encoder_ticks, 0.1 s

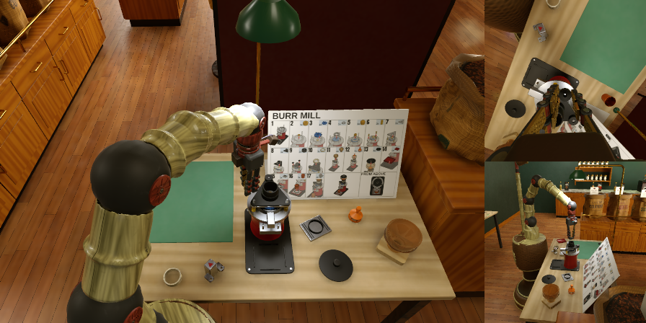R joints 56 0 26 95 1 59 -149, 321 -424 267, 1 0 -100, 100 5 1, 26. Torso joints 144. Base. Camera -230 -119 1084, 59 -31 -75, -47 -88 -1
2684,2045,2347,3127,2056,2717,353,26,144,0,0,2048

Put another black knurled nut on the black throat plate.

2704,2033,2348,3137,2049,2720,241,15,144,0,0,2048
